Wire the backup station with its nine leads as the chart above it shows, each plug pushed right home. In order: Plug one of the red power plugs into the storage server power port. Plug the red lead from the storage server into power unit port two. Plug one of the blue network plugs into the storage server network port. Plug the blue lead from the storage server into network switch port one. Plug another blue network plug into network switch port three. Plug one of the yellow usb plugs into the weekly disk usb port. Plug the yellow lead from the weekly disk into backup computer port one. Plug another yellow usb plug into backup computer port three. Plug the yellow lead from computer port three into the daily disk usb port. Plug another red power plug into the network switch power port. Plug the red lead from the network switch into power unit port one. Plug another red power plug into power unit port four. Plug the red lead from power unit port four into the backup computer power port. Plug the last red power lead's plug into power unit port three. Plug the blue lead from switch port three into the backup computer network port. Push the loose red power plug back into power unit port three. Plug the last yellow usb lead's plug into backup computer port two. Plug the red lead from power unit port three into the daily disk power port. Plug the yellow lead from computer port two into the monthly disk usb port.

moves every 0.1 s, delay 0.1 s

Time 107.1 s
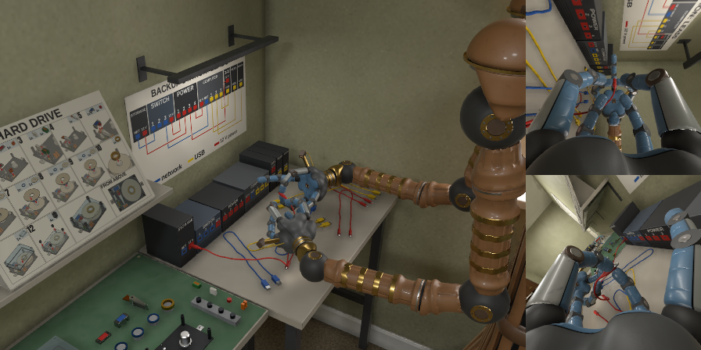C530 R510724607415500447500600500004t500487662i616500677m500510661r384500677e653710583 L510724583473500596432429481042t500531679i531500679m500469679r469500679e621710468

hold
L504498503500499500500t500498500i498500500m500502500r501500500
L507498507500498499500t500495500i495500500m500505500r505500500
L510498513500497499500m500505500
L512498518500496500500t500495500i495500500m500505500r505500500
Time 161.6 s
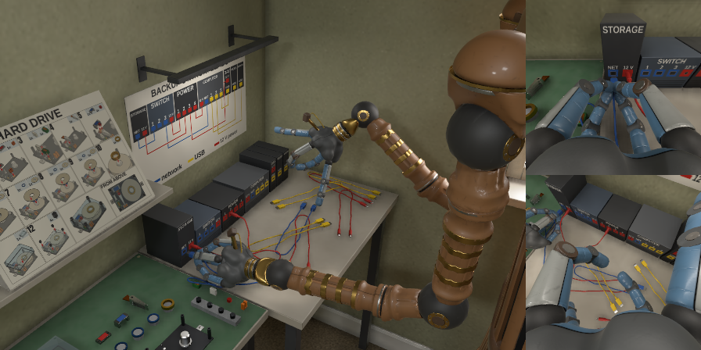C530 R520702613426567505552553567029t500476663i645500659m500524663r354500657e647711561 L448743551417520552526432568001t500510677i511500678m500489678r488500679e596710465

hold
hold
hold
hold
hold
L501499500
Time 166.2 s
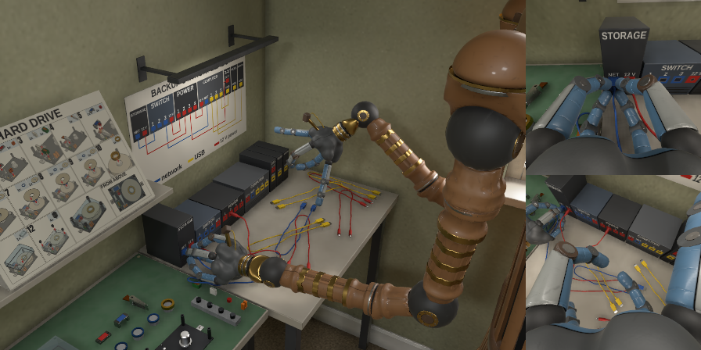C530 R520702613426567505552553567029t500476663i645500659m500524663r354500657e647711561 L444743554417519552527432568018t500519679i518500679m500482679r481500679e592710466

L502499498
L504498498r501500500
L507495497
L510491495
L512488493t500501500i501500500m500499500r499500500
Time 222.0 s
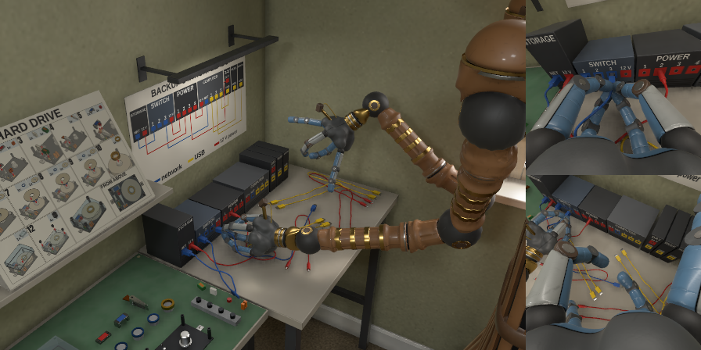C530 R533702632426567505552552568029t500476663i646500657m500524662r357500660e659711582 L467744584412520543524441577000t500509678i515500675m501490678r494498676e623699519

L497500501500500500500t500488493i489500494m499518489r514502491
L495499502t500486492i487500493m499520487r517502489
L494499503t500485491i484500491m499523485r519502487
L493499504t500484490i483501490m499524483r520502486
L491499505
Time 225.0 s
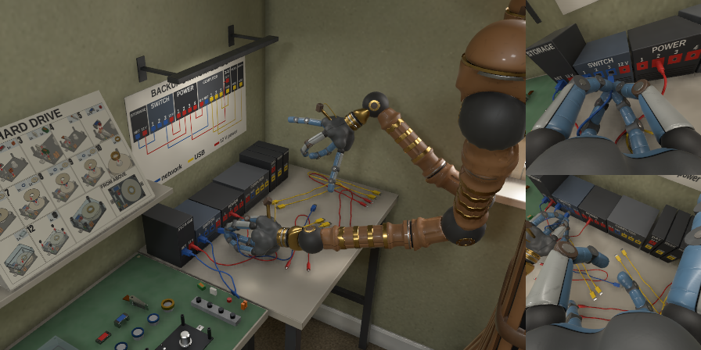C530 R533702632426567505552552568029t500476663i646500657m500524662r357500660e659711582 L469744583413523543531457585000t500510678i515500675m502490678r494499676e626696524

L497498500494502502500t500484490i484500490m498523484r520501486
L498498500497501501500t500485491i486500492m498521486r518501488
Lt500487492i488500493m498518488r515501490
L500499500t500488493i490500494m498516489r513501491
hold
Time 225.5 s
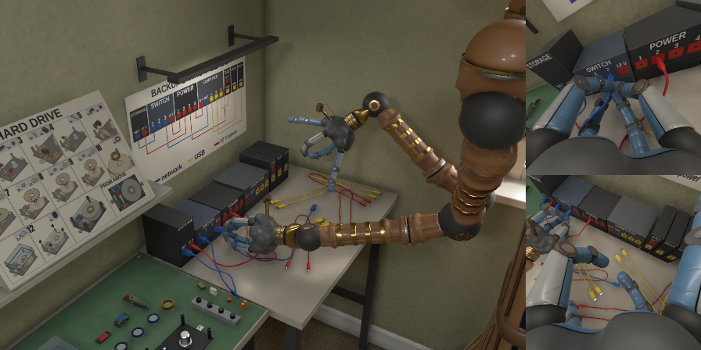C530 R533702632426567505552552568029t500476663i646500657m500524662r357500660e659711582 L468744583413524544534464587000t500509678i515500675m502490678r494499676e625695526

hold
hold
hold
L500499499
L499500500501500500500
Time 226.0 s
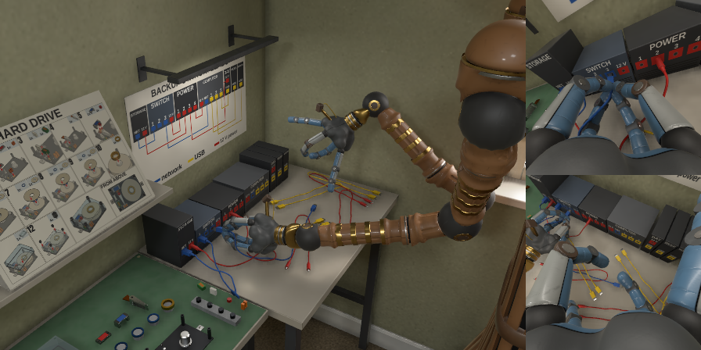C530 R533702632426567505552552568029t500476663i646500657m500524662r357500660e659711582 L468744583413524544534464587000t500509678i515500675m502490678r494498676e625695526

L497500501m498517490
L497499502
L497499502
L495499503t500486492i487500493m498520488r517502490
L495499503500500500500t500488493i488500494m499518489r515501491
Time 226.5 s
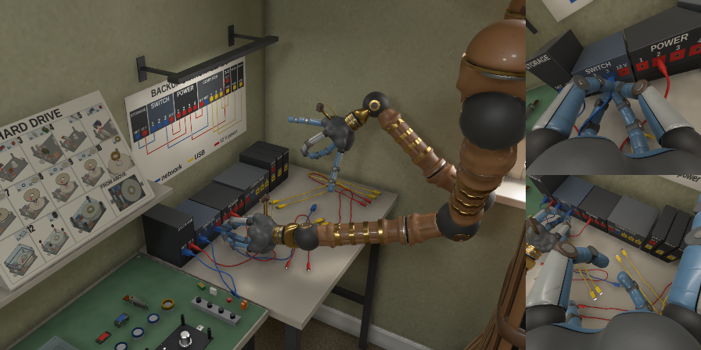C530 R533701632426567505552552568029t500476663i646500657m500524662r357500660e659711582 L467744584413524543533463587000t500509678i515500675m501490678r494499676e623695526

L494499504t500486491i486500492m499521487r517501489
L492500505t500484490i484500490m499523485r520502487
L490500506t500483489i482500489m499524483r521501486
L500500499500500500500
L500500500
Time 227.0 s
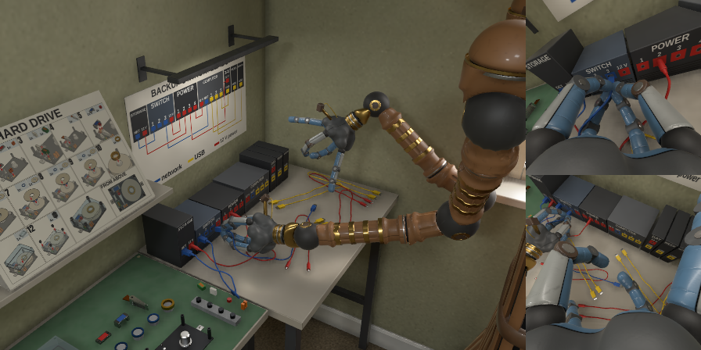C530 R533702632426567505552552568029t500476663i646500657m500524662r357500660e659711582 L467744584413524543533463587000t500509678i515500675m501490678r494499676e624694527

hold
hold
hold
Li482500489
L498500500
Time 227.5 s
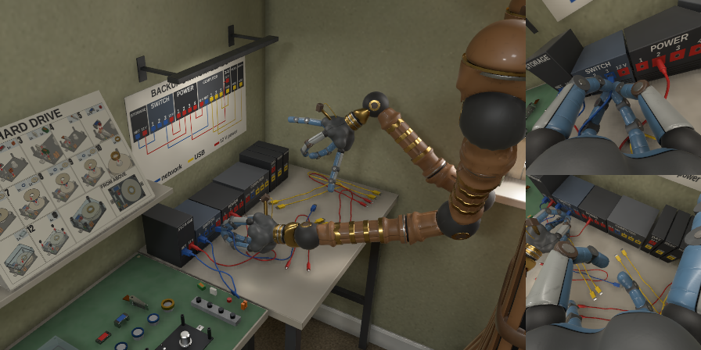C530 R533702632426567505552552568029t500476663i646500657m500524662r357500660e659711582 L467744584413524543533463587000t500509678i515500675m502490677r495499676e624695527

L497501501
L496501501
L495501502
L493502503
L492502503
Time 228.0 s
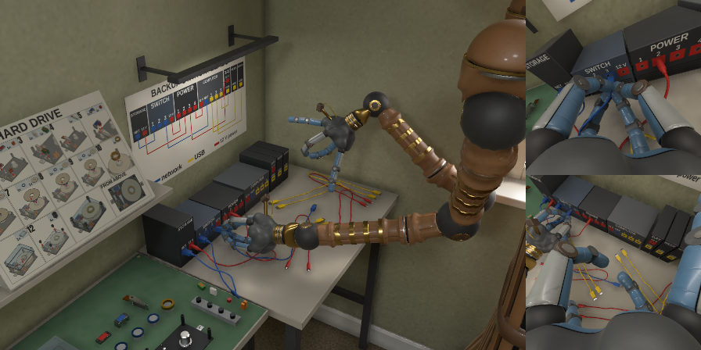C530 R533701632426567505552552568029t500476663i646500657m500524662r357500660e659711582 L467744584413524543533463587000t500509678i515500674m502490677r495499675e623695526

L491502504500501500500
L490503505
L490503506
hold
L499501500500500500500
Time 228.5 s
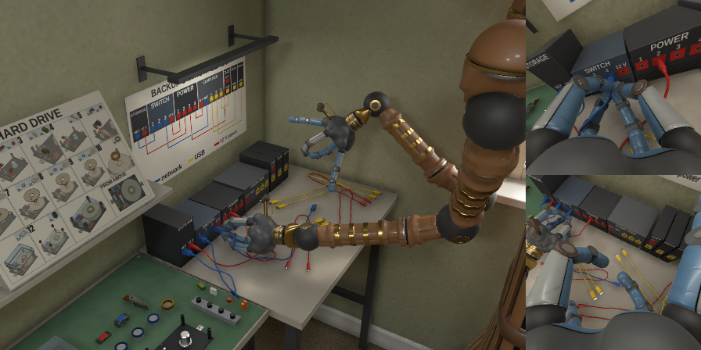C530 R533701632426567505552552568029t500476663i646500657m500524662r357500660e659711582 L467744584413523543533463587000t500509678i515500674m502490677r495499675e622696525

L498500500
hold
hold
Lm498524484
Lr520501486
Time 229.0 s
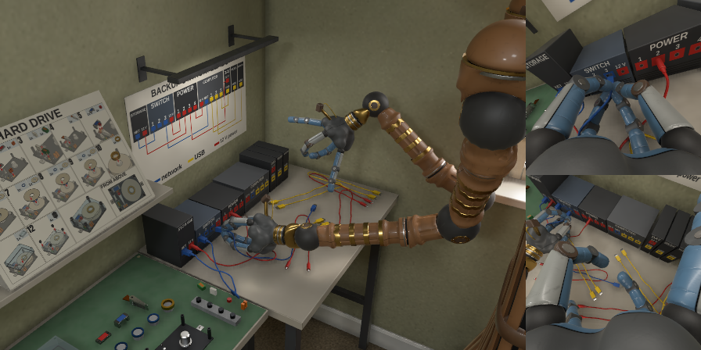C530 R533702632426567505552552568029t500476663i646500657m500524662r357500660e659711582 L467744584413523543533464587000t500509678i515500674m502490677r495499675e623696525

L496499500
L495498501
L494497501
L493497502
L492497503
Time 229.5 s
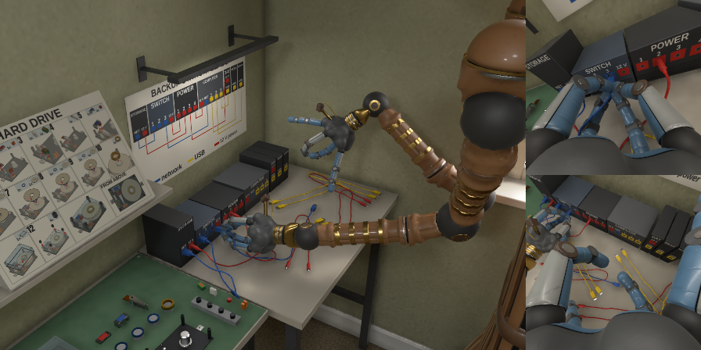C530 R533701632426567505552552568029t500476663i646500657m500524662r357500660e659711582 L467744584413524543533464587000t500509678i515500675m502490677r495499675e623695527

L490497503
L489497504
L489498505
L499501499500500500500
hold
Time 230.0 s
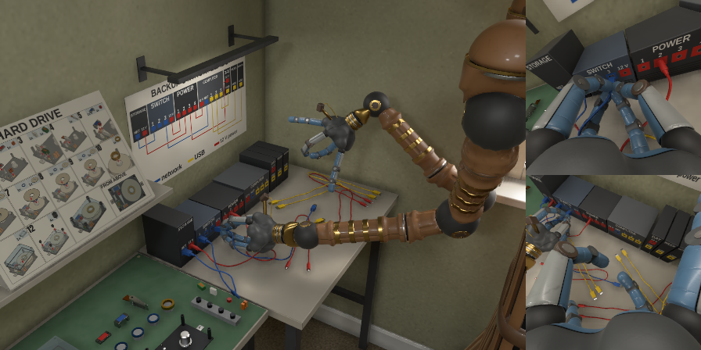C530 R533702632426567505552552568029t500476663i646500657m500524662r357500660e659711582 L467743584413524543532464587000t500509678i515500675m502490677r495498675e623694528

hold
hold
hold
hold
hold
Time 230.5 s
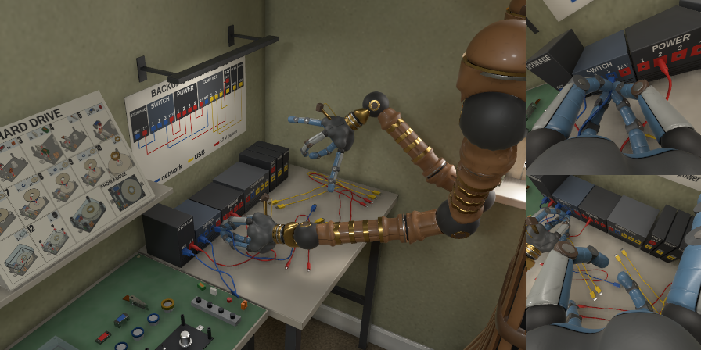C530 R533702632426567505552552568029t500476663i646500657m500524662r357500660e659711582 L466743584413524542532464587000t500509678i515500675m502490677r495498675e623694528

L500500500
L501500498
L504498496
L507495494t500486491i485500491m498521486r517501489
L509490494t500489493i489500494m498517490r513502492
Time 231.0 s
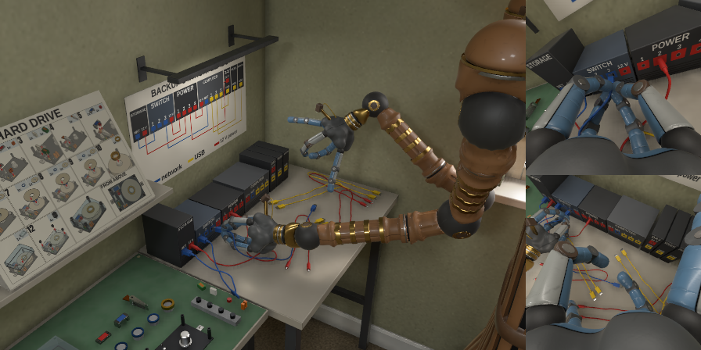C530 R533702632426567505552552568029t500476663i646500657m500524662r357500660e659711582 L468743583413524543533464587000t500509678i515500675m502490678r495498675e626694528

L509485494
L507481495502500499500
L506480495505499497500t500488493r513501492
L504483496511498494500
L503486497516497491500
